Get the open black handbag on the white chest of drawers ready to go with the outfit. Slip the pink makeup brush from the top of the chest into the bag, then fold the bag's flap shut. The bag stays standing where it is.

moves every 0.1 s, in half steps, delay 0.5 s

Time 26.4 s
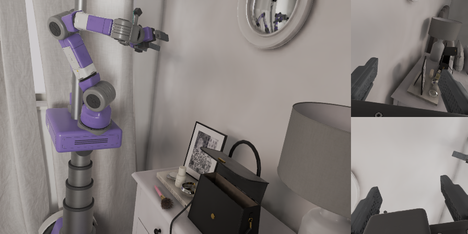C516 R483519586551514585418536543094e388515573 L473535683578511438438504422094e364511683

hold
R506510501497502501500
R516526504491504499500
R532548509483508497500
R546572512476514498500
R554588515471516497500
R556594511469516498500
R554596506466518499500
R552598502465518501500e524486518
R549598498465514501500e531486513
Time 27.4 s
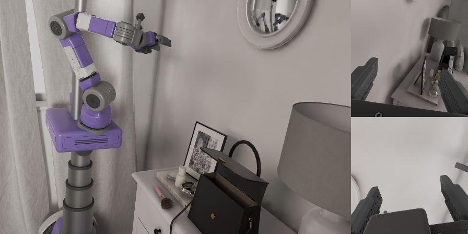C516 R491532588558525578422544544094e389514575 L473535683578511438438504422094e364511683

R546598492465514501497e536486502
R543596485464512502500e540486495
R539594481465510505491
R535596476465510505500
R530594471464508507491
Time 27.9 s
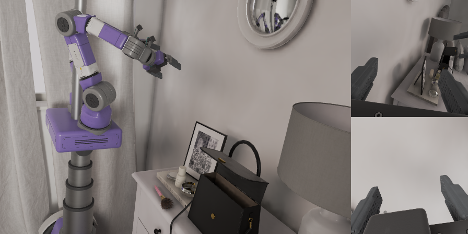C516 R505558589567546558428557538094e396511578 L473536683578511438438504422094e364511683

R525592468463506509500
R521590464465506510491
R516588463465504512500
R511586460464502514491
R507584460466500515500
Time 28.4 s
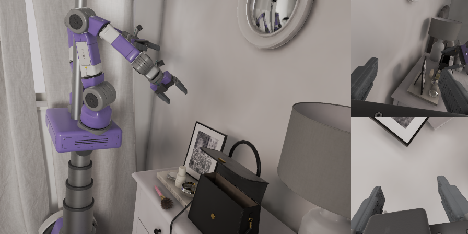C516 R514584583568565533427564523076e409507574 L473535683578511438438504422094e364511683

R500582461468498516492
R495572465470498515500
R489560471475496516500
R487552474479496516494
R484554472478496518500
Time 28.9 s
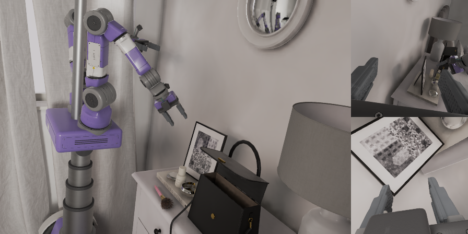C516 R518608573560580508420559504052e429507567 L473535683578511438438504422094e364511683

R476560470475494520500
R470564469474492525500
R465562468474490525500
R463562465473490526500
R462562462473492526500
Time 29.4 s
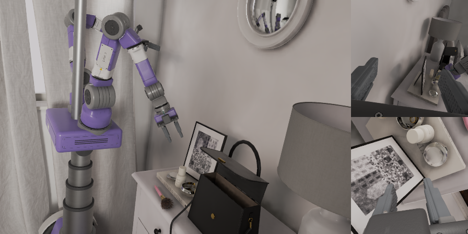C516 R515622565548587492412547490044e445510563 L473535683578511438438504422094e364511683

R470566455476492526500e557570436
R479568449476492526500e557578441
R486560453481494521500
R492544466487496515500
R496524479491498508500
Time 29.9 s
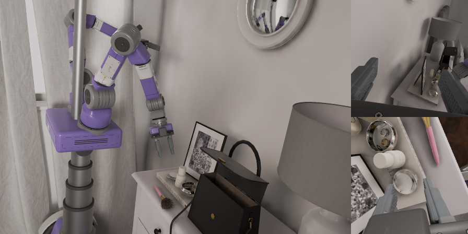C516 R505641555526592472406518473044e459522545 L473535683578511438438504422094e364511683

R498510492
hold
hold
R500502500
R500516496
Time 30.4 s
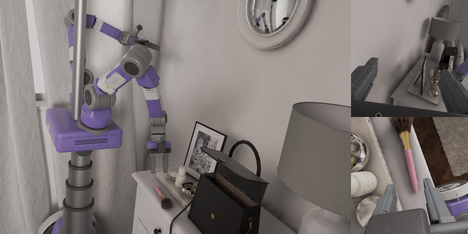C516 R502653546514591461406500467044e470538535 L473535683578511438438504422094e364511683

R501534491500498500500
R501546491
R501548491500498500500e518552476
R501544494e515548478
R500536496e512540484
R501528498
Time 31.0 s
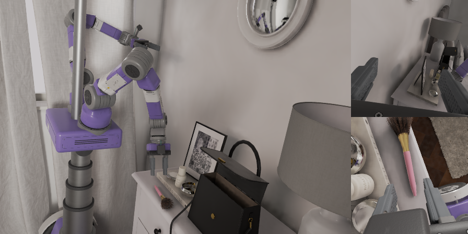C516 R502657544514591460406500467044e471541533 L473535683578511438438504422094e364511683

R501522498
R500514500
hold
hold
R500500500500500500460
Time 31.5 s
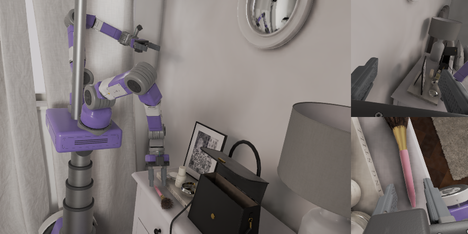C516 R502668543514591460406500466044e475553528 L473535683578511438438504422094e364511683

R500500500500500500460
R500500500500500500460
hold
R500500500500500500471
hold
hold
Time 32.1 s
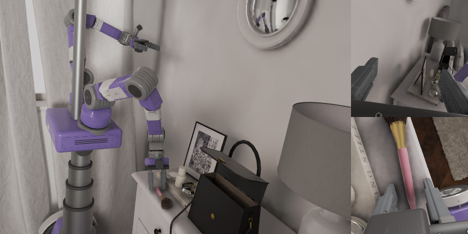C516 R502670543514591460406500466044e476555528 L473535683578511438438504422094e364511683

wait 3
R500478500
R501454498501500498500
R507434488505500491500
R516424477511500485500
R524420466516502479500e420406523
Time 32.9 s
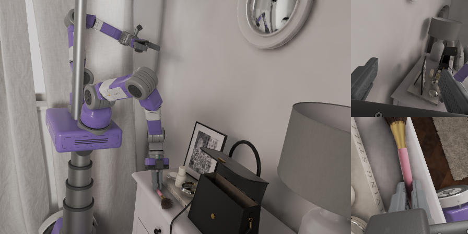C516 R502670543514591460406500466012e476555528 L473535683578511438438504422094e364511683

R530422460519502474500
R534424457520502472500
R537424456522502473500
R538424457524504474500
R539424460526504475500
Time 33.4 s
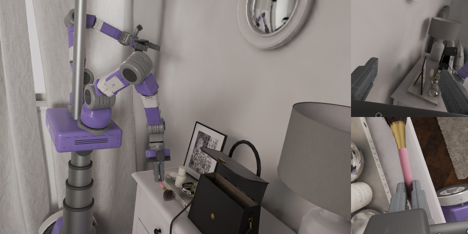C516 R506653538524591467406512467012e463534533 L473535683578511438438504422094e364511683

R540426463525502477500
R538430466524502479500
R530444476519500483500
R522462485513500489500
R512482491508500493500
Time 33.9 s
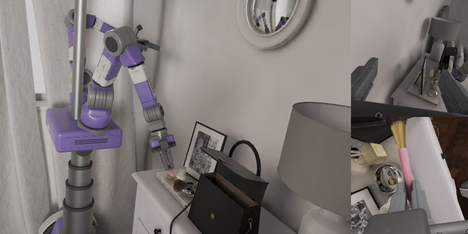C516 R514634528543589483411538474012e449518546 L473535683578511438438504422094e364511683

hold
hold
hold
hold
hold
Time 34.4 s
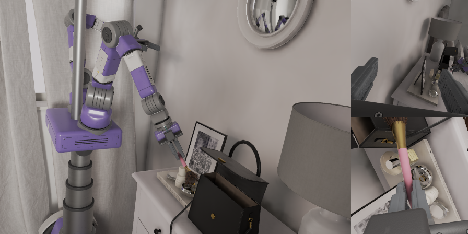C516 R522619521556583498418554483012e446515549 L473535683578511438438504422094e364511683

R502500501
hold
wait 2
R506486497505502496500
R515472495512502491500
R524458491521502484500
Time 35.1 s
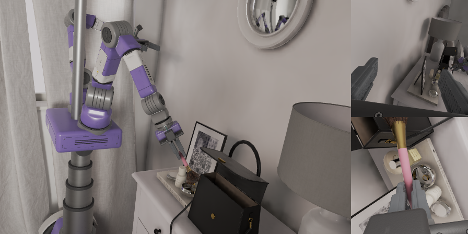C516 R522619521556583498418555484012e447515549 L473535683578511438438504422094e364511683

R532450488527502481500
R536452489530502480500
R537458491533502479500
R536468493533502479500
R536476493532502481500e508526461
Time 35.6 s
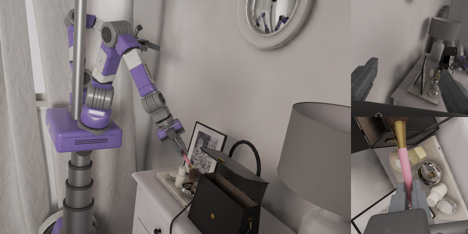C516 R526612519563577507423563492012e446515549 L473535683578511438438504422094e364511683

R533486491533502482500
R530494492534502485500
R524504486535504488500
R520510481535506488500
R514518476534506489500
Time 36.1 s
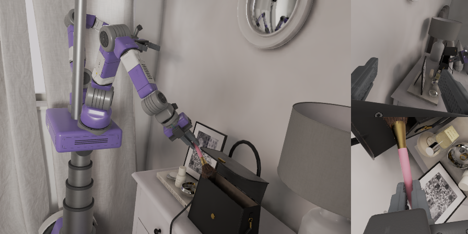C516 R535603517575562525434574512012e447520541 L473535683578511438438504422094e364511683

R511524472534508492500
R509530468537510496500
R508532466536510498500
R512532463534510501500
R515530462533512507500
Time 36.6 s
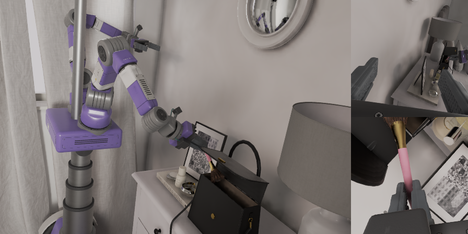C516 R541606512583540540445573541012e448532527 L473535683578511438438504422094e364511683

R518530464531514513500
R521526468529514517500
R528524475525514521500
R533520482523514525500
R534522489518514529500
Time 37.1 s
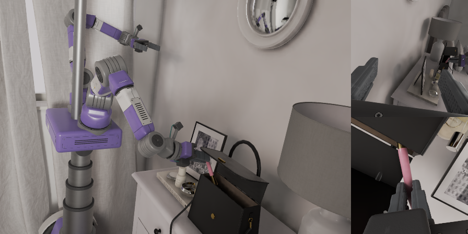C516 R545614502586529542449553568012e450548516 L473535683578511438438504422094e364511683

R529524494514512531500
R523522497510510527500
R515518497507508520515
R508510498
R502504501501502503500
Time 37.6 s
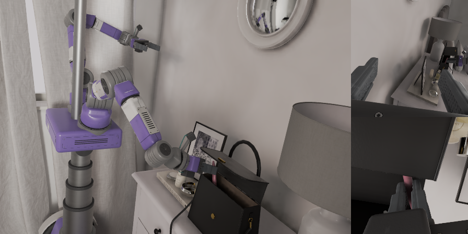C516 R552620497584537539450527582012e458554516 L473535683578511438438504422094e364511683

hold
hold
hold
hold
hold
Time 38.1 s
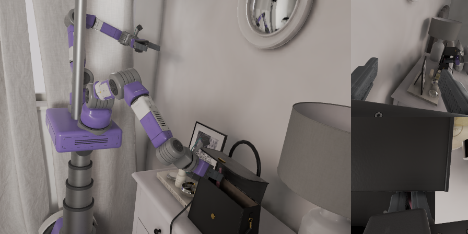C516 R555624497580548537452515586014e462555518 L473535683578511438438504422094e364511683

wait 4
R493490492494498494500
R486482485487498490500
R476474477480498486500
R469470473473498482500
R466470471470496480500
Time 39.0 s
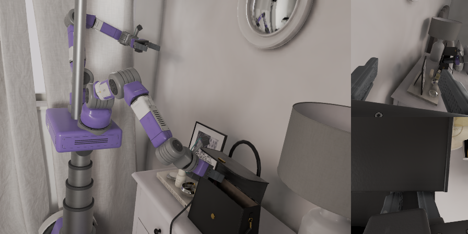C516 R555624497580548536452515586027e462555518 L473535683578511438438504422094e364511683

R466474471469494482500
R468476472468494484500
R469480473467496486500
R471480474466496487500
R473480475465494489500
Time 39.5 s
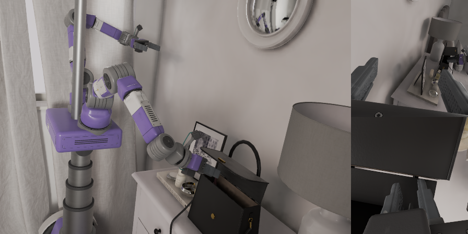C516 R549617491586543529454539580027e455549517 L473535683578511438438504422094e364511683

R474480476465494489500
R478480478465494489500
R480480479465496489500
R480478482467496490500
R482478483467494490500
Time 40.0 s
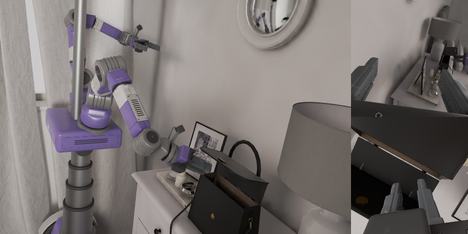C516 R540611483590539519457570558027e448544518 L473535683578511438438504422094e364511683

R487476483465494489500
R492474486465494489500e503486511
R494474490466494492500e510484515
R501472494466494492500e505486512
R505474496465494489500e499490509
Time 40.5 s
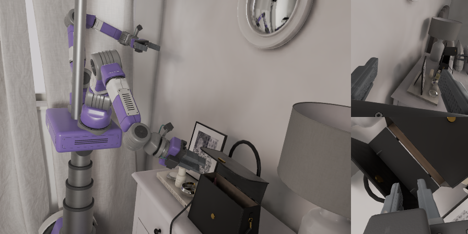C516 R534605477593535512463588530027e444540519 L473535683578511438438504422094e364511683

R512478500467494490500
R520486505472496493500
R531496513482498495500
R536510518
R523524513
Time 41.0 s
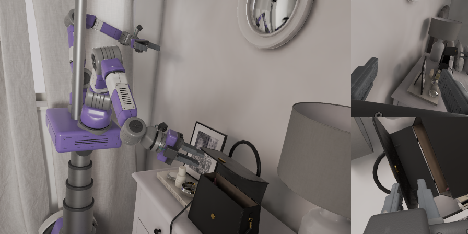C516 R534598475596529506471596497027e444537522 L473535683578511438438504422094e364511683

R505536503502500497503
R488540493504500493500
R481542489506500490506
R477548487508500486500
R479556488510500483510
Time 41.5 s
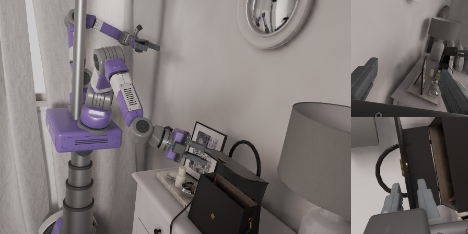C516 R541599478596526505474596486027e447538522 L473535683578511438438504422094e364511683

R483562490510500483500
R486564492510500483505
R491566495510500483500
R498568499511500481500
R507568504509500480500
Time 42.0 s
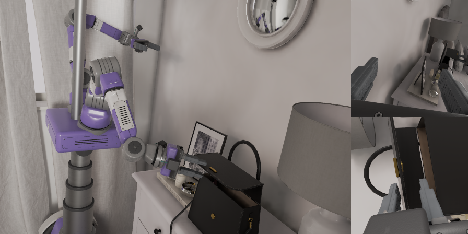C516 R536611476599515506485599492037e445550513 L473535683578511438438504422094e364511683

R512566507510500483500
R519558511508500486500
R521552512506502490503
R521542512504502493500
R517532510502500497500
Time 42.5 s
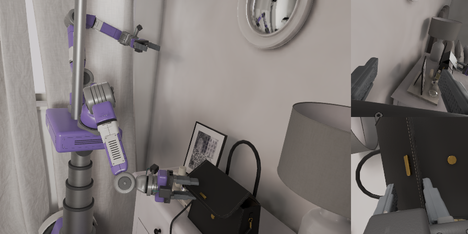C516 R535629475600497507503600501042e444573505 L473535683578511438438504422094e364511683

R510516506
hold
hold
hold
hold
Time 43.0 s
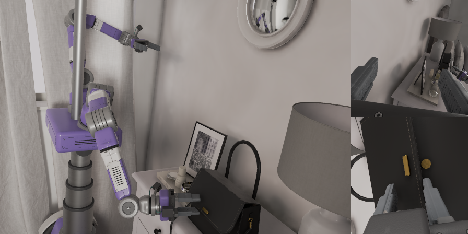C516 R540642478599488506512599506045e448591505 L473535683578511438438504422094e364511683

R477500492500500500507
R453500485500500500517
R435492481500500507500
R430484481500500516520
R437474482498500527500
R450468487497500533507
R464466491498500531500
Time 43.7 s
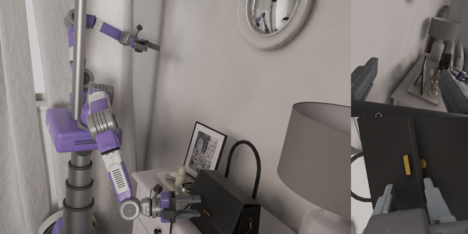C516 R537643477599488506512599506046e445591505 L473535683578511438438504422094e364511683

R474472492498500524500
R489484496499498513500
R497496498
R501500498500500500500
hold
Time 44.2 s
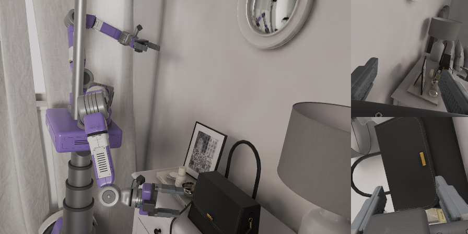C516 R521637472599509506491599505080e438568505 L473535683578511438438504422094e364511683

hold
hold
hold
hold
hold
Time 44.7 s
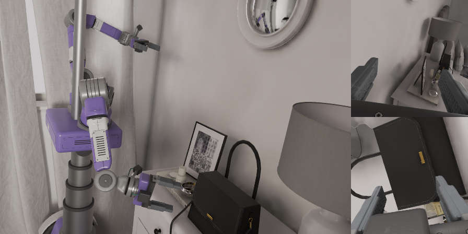C516 R519634471598517506482598505080e439564507 L473535683578511438438504422094e364511683

hold
hold
hold
hold
hold
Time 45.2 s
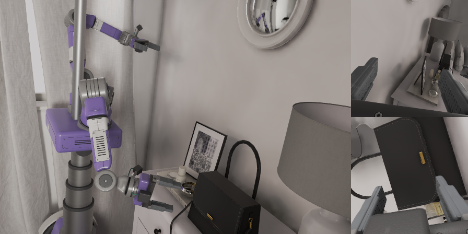C516 R519634472598517506482598505080e439564507 L473535683578511438438504422094e364511683

hold
hold
hold
hold
hold
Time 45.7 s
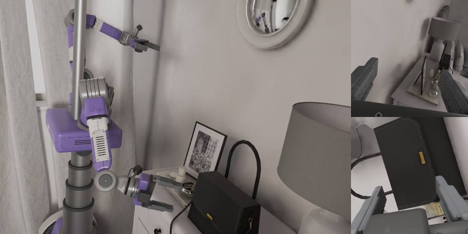C516 R519634472598517506482598505080e439564507 L473535683578511438438504422094e364511683

done
